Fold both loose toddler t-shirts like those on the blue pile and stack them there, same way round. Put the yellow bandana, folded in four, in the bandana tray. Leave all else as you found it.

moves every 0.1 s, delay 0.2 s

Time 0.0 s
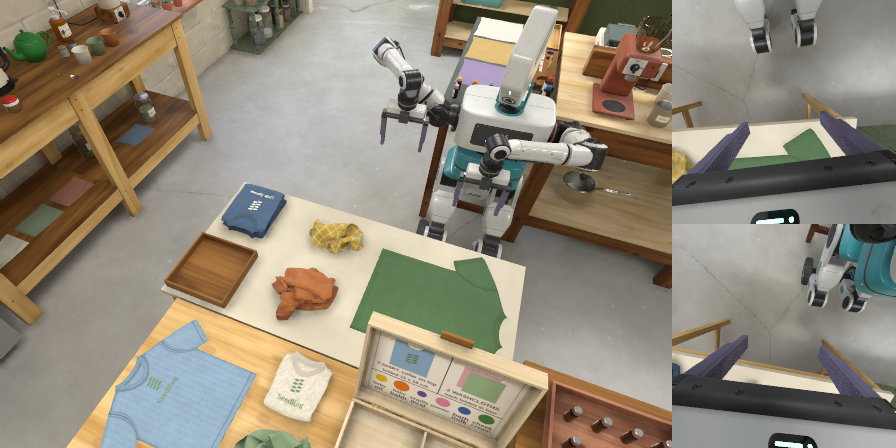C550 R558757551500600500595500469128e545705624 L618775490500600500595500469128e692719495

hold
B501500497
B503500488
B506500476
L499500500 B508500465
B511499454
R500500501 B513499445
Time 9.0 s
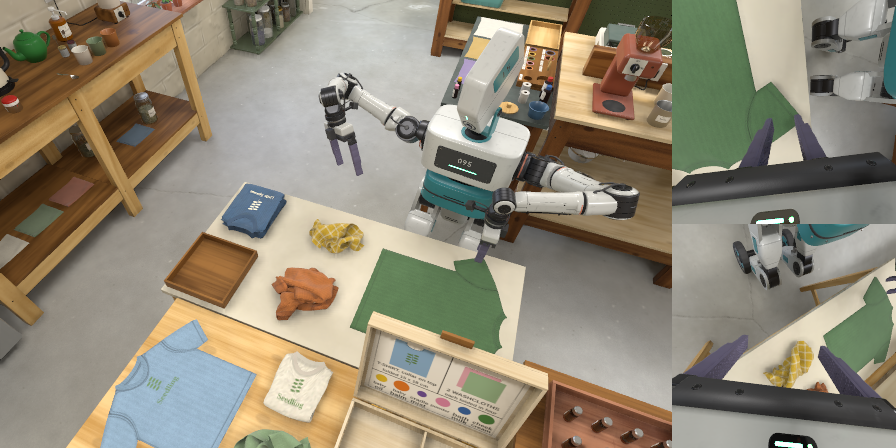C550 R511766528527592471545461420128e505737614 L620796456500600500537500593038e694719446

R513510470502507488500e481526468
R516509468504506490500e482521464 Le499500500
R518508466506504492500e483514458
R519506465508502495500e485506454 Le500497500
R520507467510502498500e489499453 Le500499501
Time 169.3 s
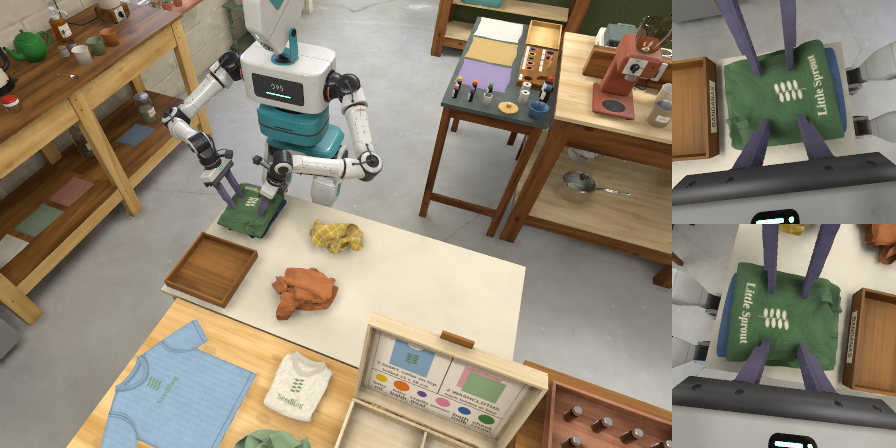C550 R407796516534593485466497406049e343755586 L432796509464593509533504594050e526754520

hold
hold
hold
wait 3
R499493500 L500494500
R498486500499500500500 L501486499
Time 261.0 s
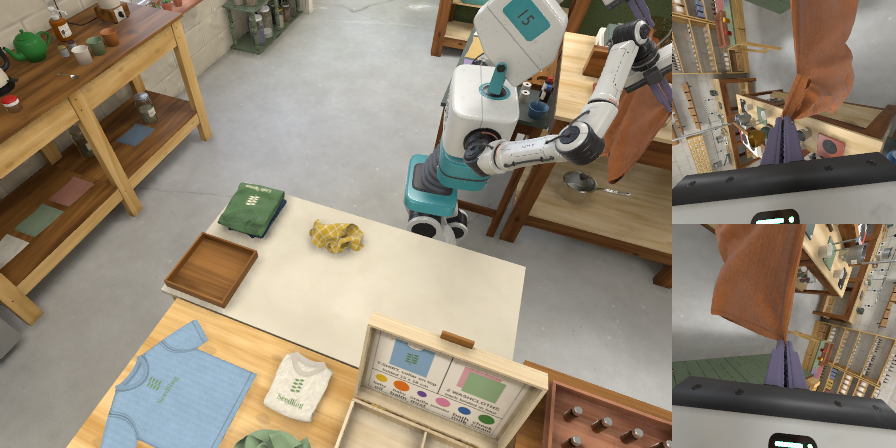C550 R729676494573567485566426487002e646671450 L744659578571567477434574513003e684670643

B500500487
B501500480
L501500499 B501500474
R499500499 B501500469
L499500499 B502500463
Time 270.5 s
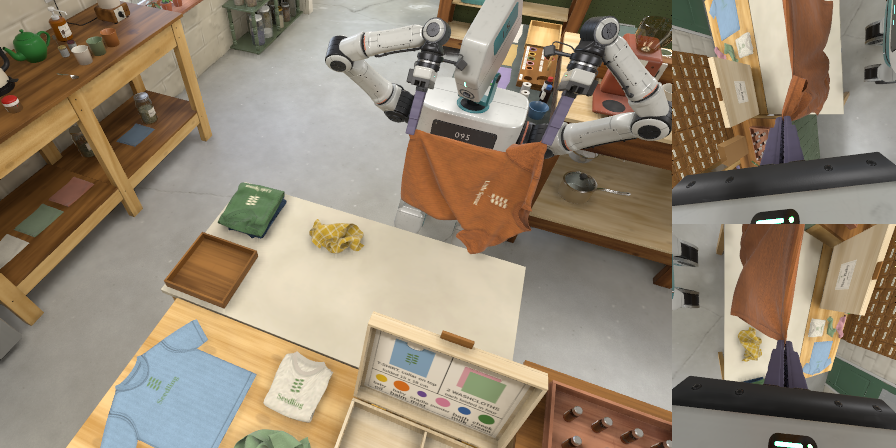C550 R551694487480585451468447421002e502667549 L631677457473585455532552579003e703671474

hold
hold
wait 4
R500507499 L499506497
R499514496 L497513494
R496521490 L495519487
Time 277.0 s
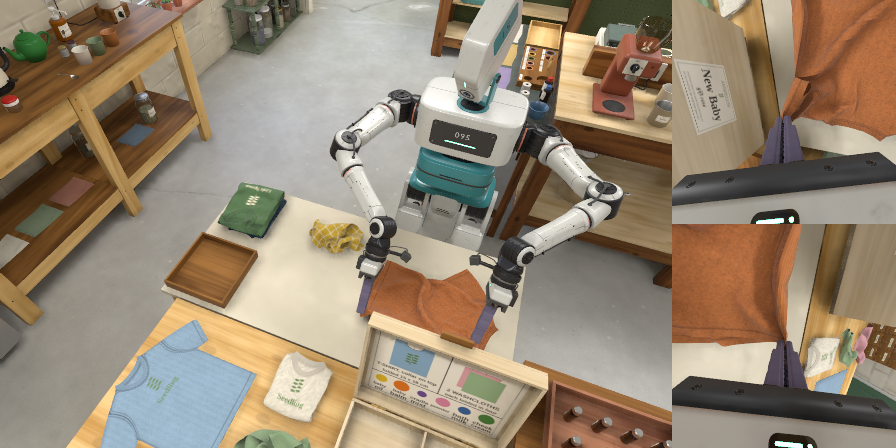C550 R517790399479582447469443423002e506719503 L592773369471582451531557576003e676711440

hold
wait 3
L500500500
R499503500499501501500 L499504500
R498507501 L499510499499501500500
R498512503498502501500 L498516499
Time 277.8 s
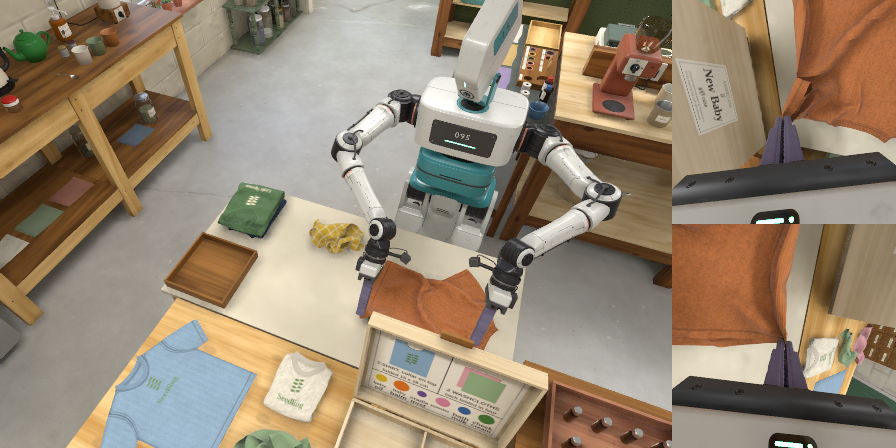C550 R517790397479582447470443424002e507719503 L591773368470582450531557576003e675712440

R497513504497502501500 L499520500499501501500
R500511506497502501500 L501518506498501501500
R502508507497501501500 L504513512497501501500
R504505508496500502500 L507509516497501501500
R505503509497500502500 L508507518498500501500
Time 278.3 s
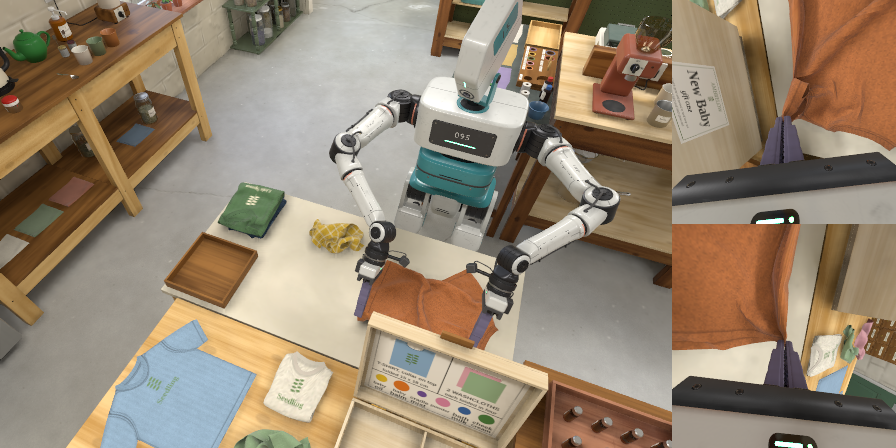C550 R516795399476580444468439427002e505721504 L591781368469580449531559574003e676716440

R505503510497500501500 L508507519499500501500
R504504509497500501500 L507508519499500501500
R504505509498500501500e497500502 L507511517498500501500
R504505509498500501500e497498503 L507513515
R504505508498500501500 L506514515498500501500e510504503
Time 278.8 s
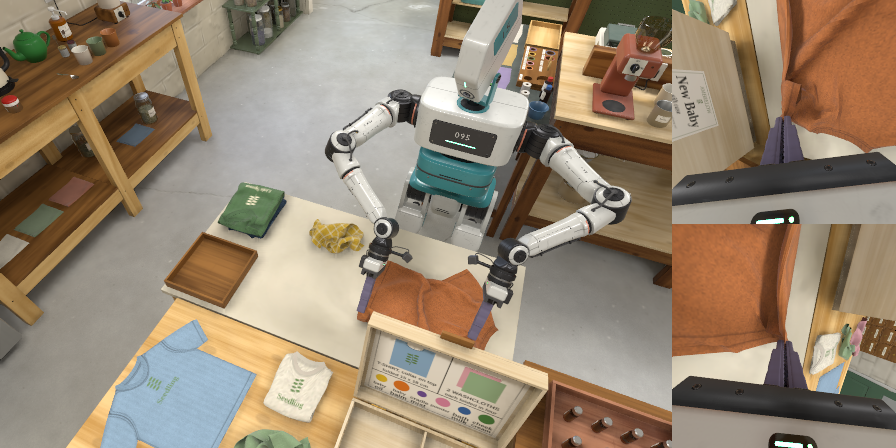C550 R518798404473575439470434431002e501722507 L595785378467577446530563571003e685717441

R504506508498500501500 L506515515e507506502
R504505508498500501500 L505514514498500500500e508508502
R504506508497500501500 L506516514498500500500e508510502
R504507508497500501500 L506517513e508509502
R504507508497500501500e498503502 L506516513499500501500e507509503
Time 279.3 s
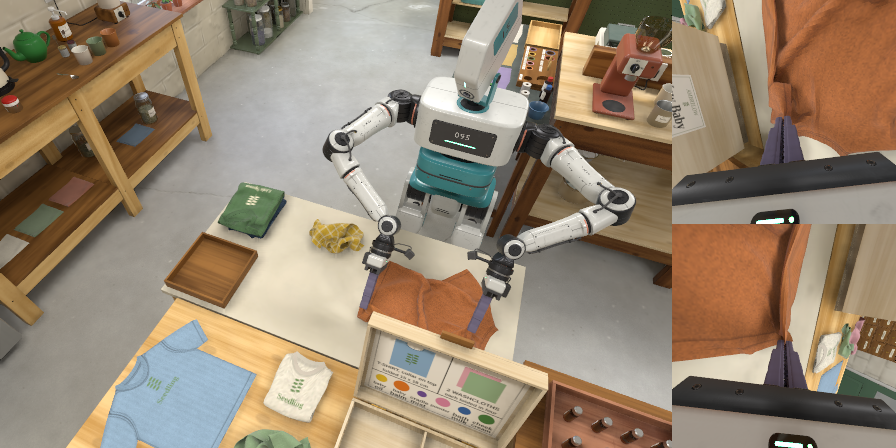C550 R520800409472572437471431434002e500722508 L598793386466575443529566569003e690721443

R503506507497501502500e499508501 L506516514499500501500e506509503
R504505507497500502500 L506515513498500501500
R503506506497500501500 L504513510
R502504504 L502510507499500500500
R501503502499500500500 L501505503
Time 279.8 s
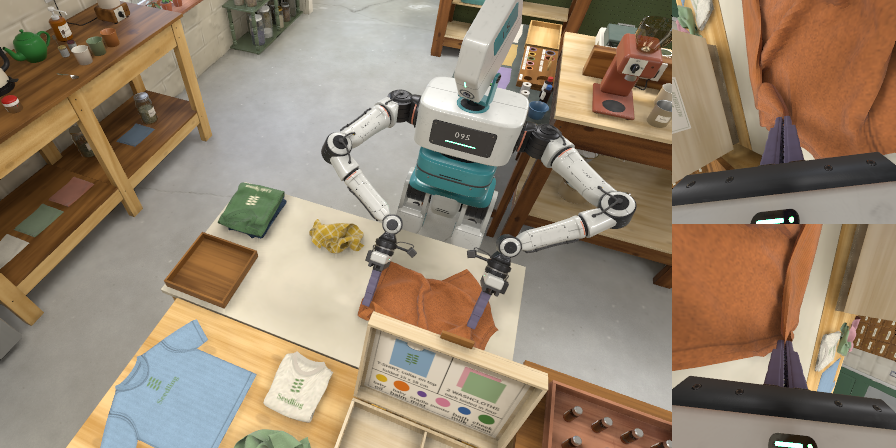C550 R523804413470568433473426438002e498726510 L601802394465572441528569567003e694726444

R500501501
hold
hold
R500499500500500501513 L500500500500500500517
L500499500
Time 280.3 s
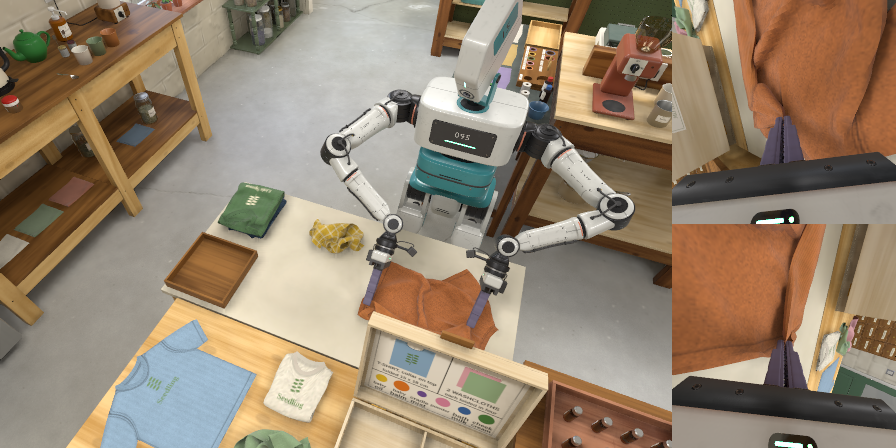C550 R523805414470566431473425440002e498727510 L602804395465572440528569566003e694728445

R501499501
L500498500
R500499501 L500498500
L500498500
R500499500
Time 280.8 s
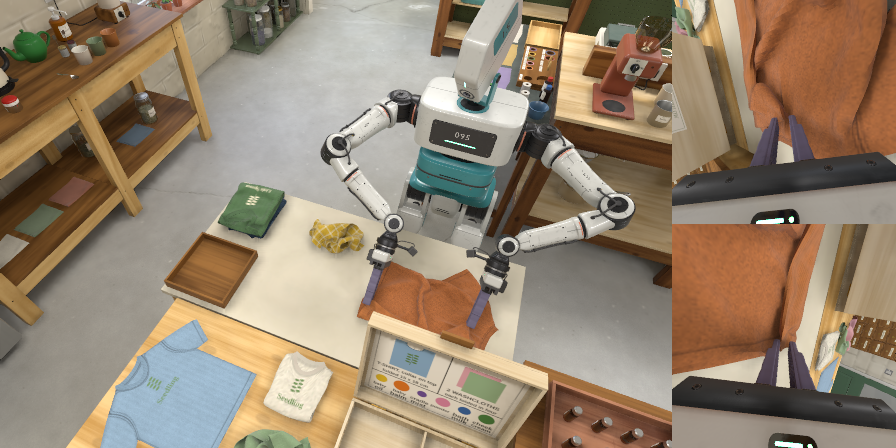C550 R523805414469566431474425440015e498727510 L602804395465572440528569566020e695727445

hold
hold
hold
R503495505501500499500 L503494506
R506491511502500499500 L505489512
R506488513502500499500 L506486514501500500500
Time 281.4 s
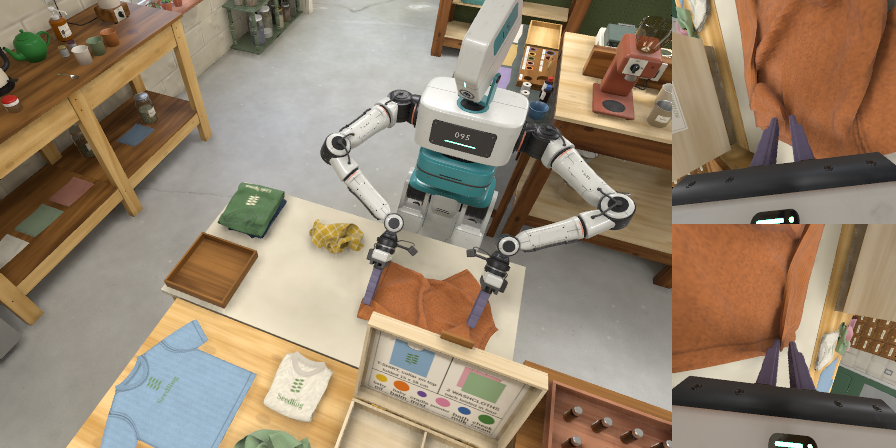C550 R523804415469566431474425440015e498727510 L602803396465572440528569566020e695727445

R505489511502500499500 L505487512
R504494507 L503492508
R501498502
hold
hold
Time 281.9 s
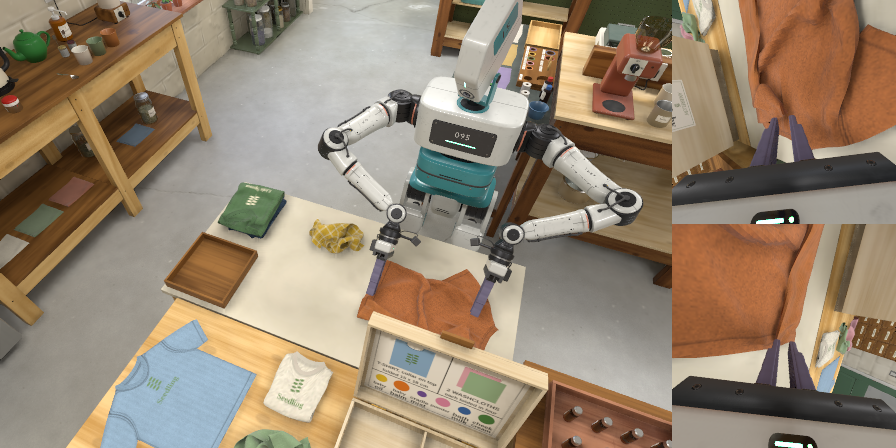C550 R526799420471568433473427437015e496723512 L604797402465572441528569567020e699725447

R503495504502500499518 L500494505503500499514
R506489509505500497500 L501488511506500498500
R509484516509500495500 L503481518509500496500
R512482521513500493500 L504479523512500495500
R514484522514500492500e499477504 L504480527513500495500e499479501
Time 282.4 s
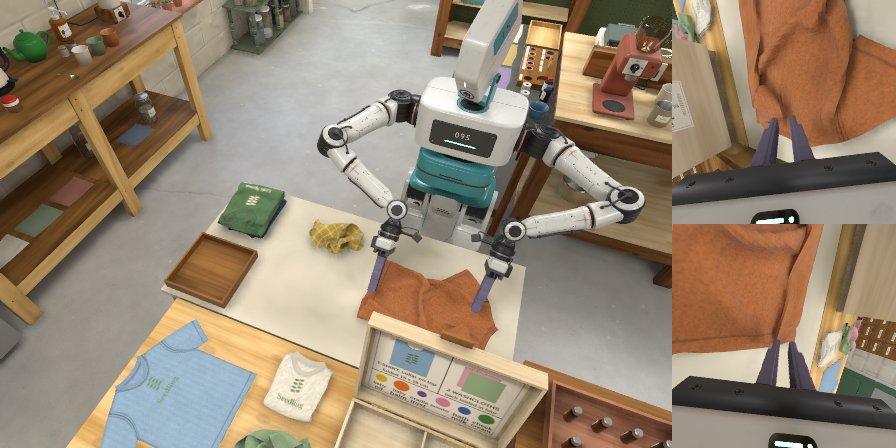C550 R527797422472571436471430435015e495721513 L605795404466575444529565570020e699723447

R514488523514500492500 L504486528514500495500e496481500
R513492523514500493500 L503491528514500495500
R512497523514500493500 L503496527514499495500
R512501522514500492500 L503501528514499494500
R512505522514500492500 L503507528514500494500
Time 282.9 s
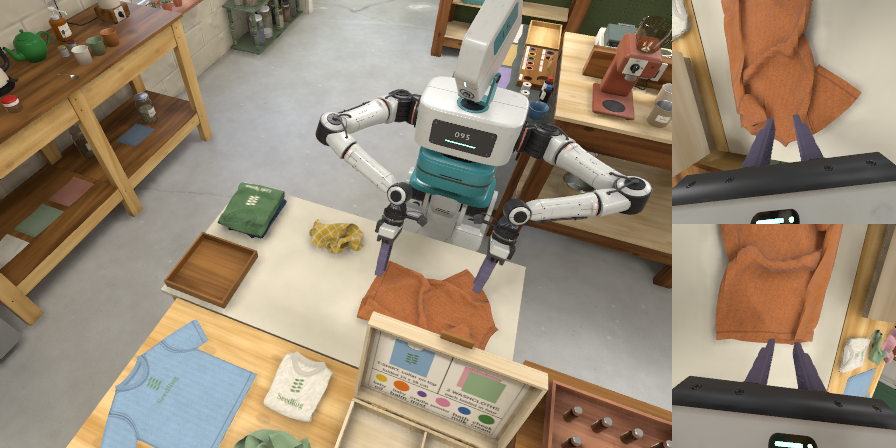C550 R535789435484589458463455419033e494711515 L607785420474590466534541584034e698713447

R512509522514501492500 L503512527513500495500
R512513522514501492500 L504517527513499495500
R511516521514500491500 L504522527513499494500
R510518520513500492500 L503524526513499494500
R507516515510500494500 L502522521511500496500
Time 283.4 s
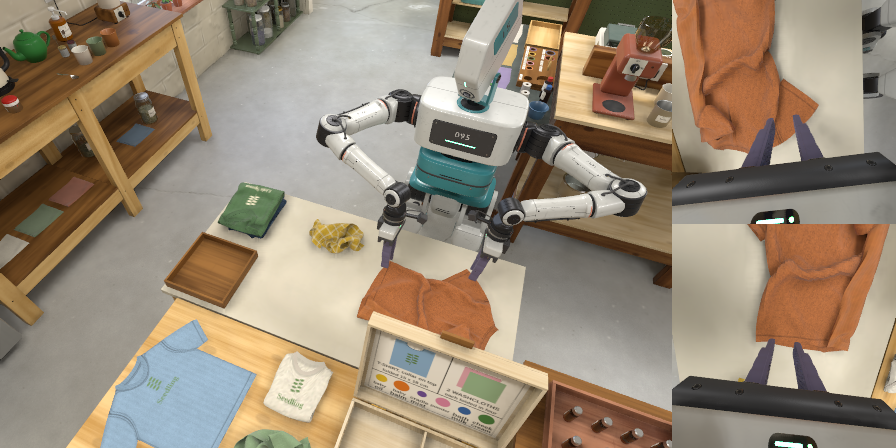C550 R541794447498599483457484411033e494713515 L609791435484598490536515592034e694713445

R505512510507500496500 L502516514507500498500
R503506505 L501509508503500499500
R501502502501500499500
hold
hold
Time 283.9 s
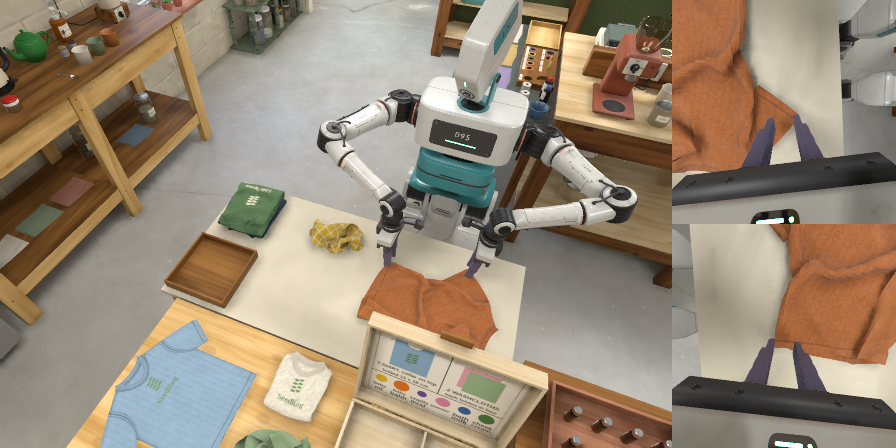C550 R544800453506600497457500410033e495718514 L610800443490599504536500593034e690717443

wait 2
R500504500 L500503500
R499507500 L500507500e500498500
R499511500e501504497 L500511500e499501500
R499514499e502504497 L500513500
R499515499 L500515500
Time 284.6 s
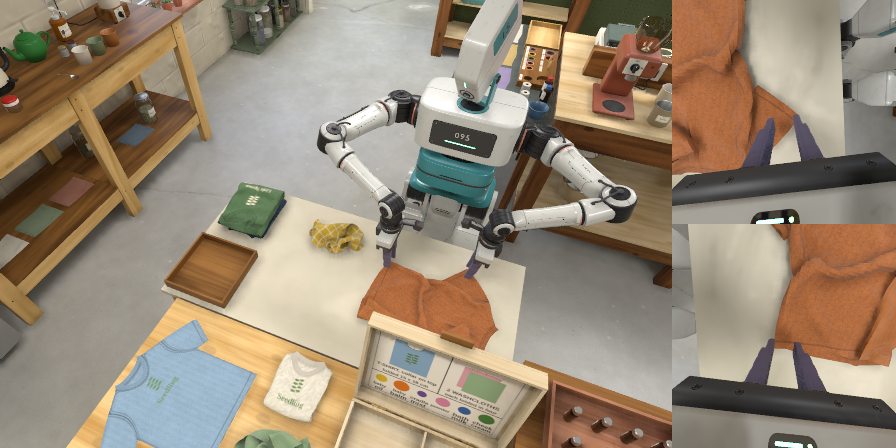C550 R544802453507600497457500410033e495719514 L610802443490599504536500593034e689717443

R499516500 L500516500
R499512500 L500512500
R500508500 L500508500
R500504500 L500504500
R500502500
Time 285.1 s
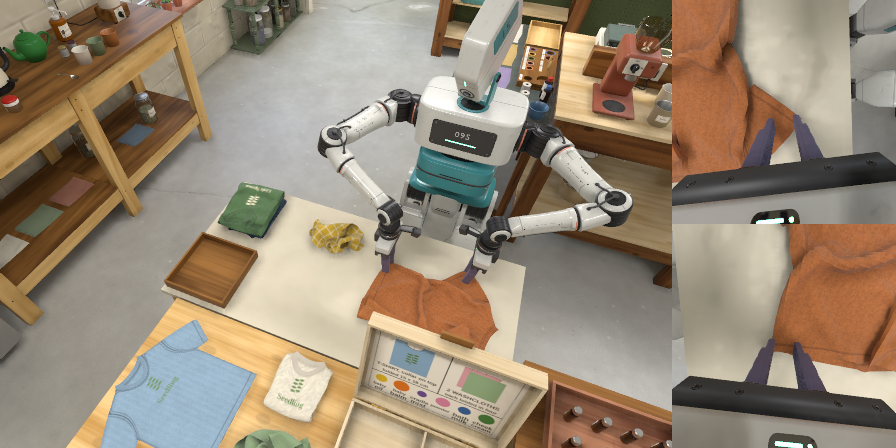C550 R543809453507600497457500410033e495722513 L610809443490599504536500593034e688720442

hold
hold
R500502500500500500497 L500501500501500500497
hold
L500502500500500500500
R500502500501500500496 L500502500500500500508
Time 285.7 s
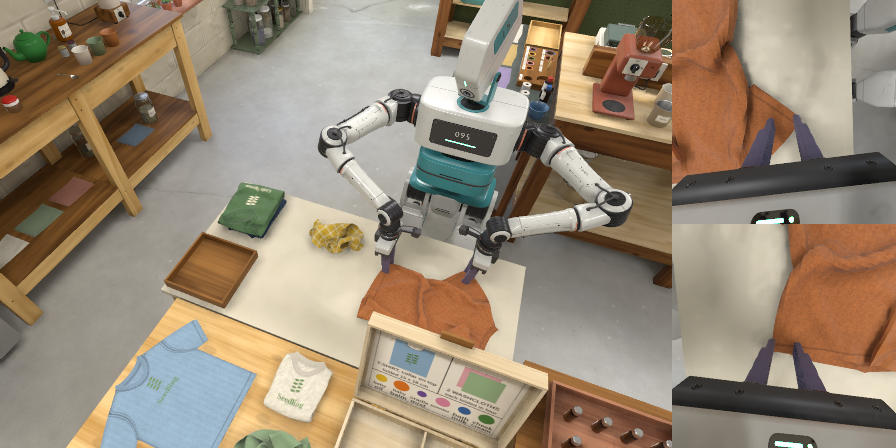C550 R544810453506600496457500410033e495722513 L609810443490599504536500593034e688721442

L500501500500500500497
R500502501501500500497
hold
R500502501500500500497 L500501500501500500496
hold
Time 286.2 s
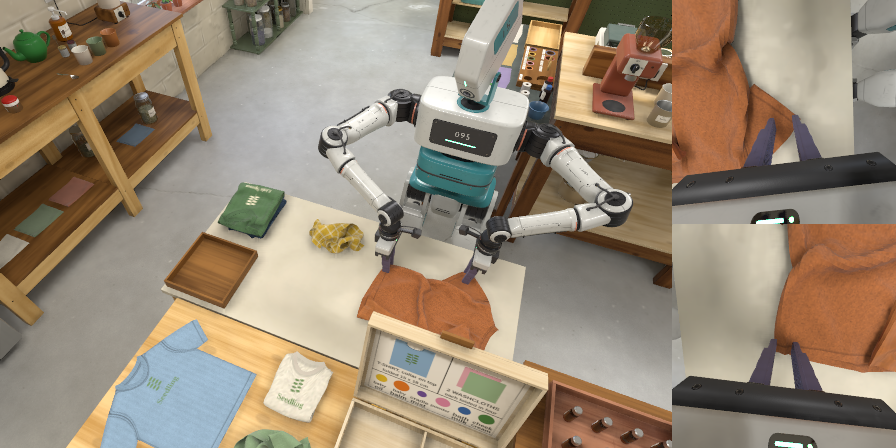C550 R543810453506600497457500410027e496722513 L609810443490599503536501593028e688721442

R500502501500500499497 L501501501500500500497
hold
R500502501501500500497 L500501500501500500497
hold
R500502501501500500497 L500502500500500499497
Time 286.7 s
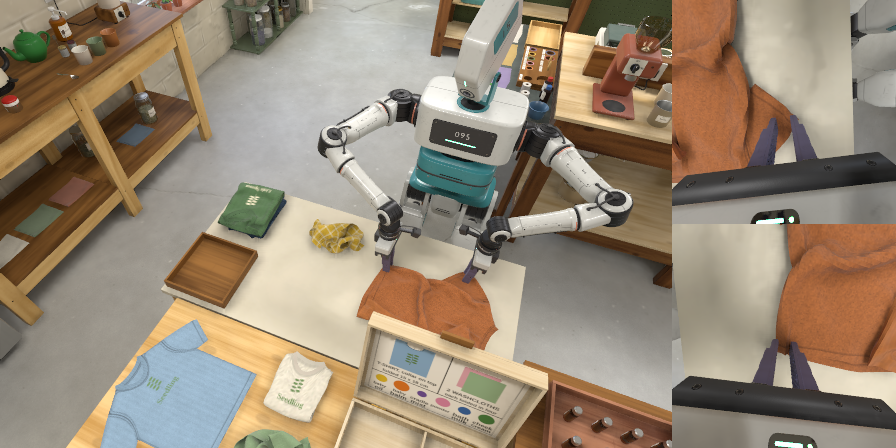C550 R543810453507600496457499410021e495722513 L610810443490599503536501593024e688721442

hold
R500502501500500500497 L500501501500500500497
hold
R500502501501500500497 L500501501501500500497
hold
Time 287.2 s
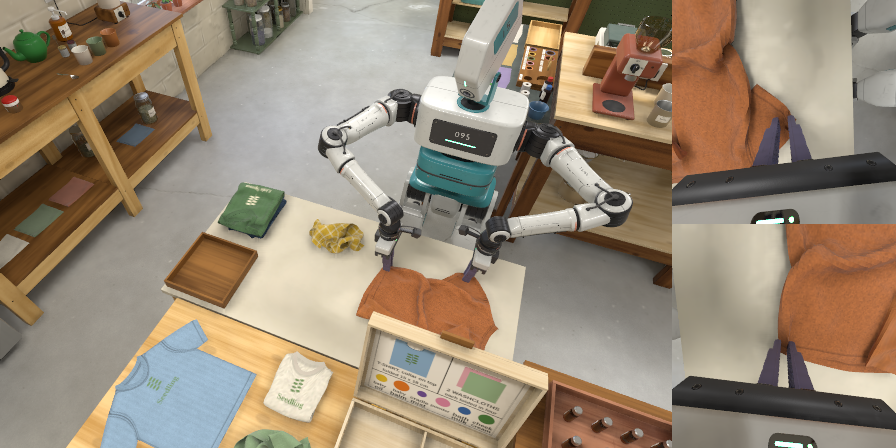C550 R543810453506600496457499410012e495722513 L609810443490599503536501593015e688721442

R501502501500500499497 L500502500500500500497
hold
R500502501 L501501500501500500497
R500502501501500500500
hold
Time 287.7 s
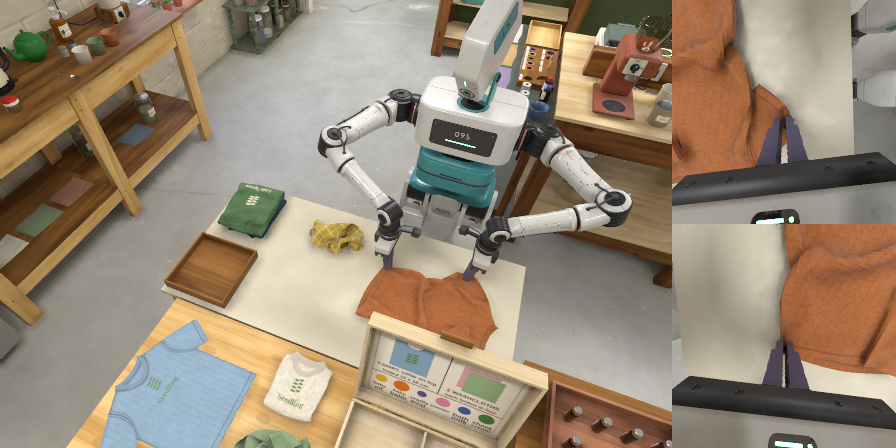C550 R543810453507600496457499410005e495722513 L609810443490599503536501593003e688721442

hold
hold
R501500504501500500497 L502498503500500500497
R501498508 L505494506501500499500
R502495512502500499500 L507490508
R503493515 L509487511501500499507
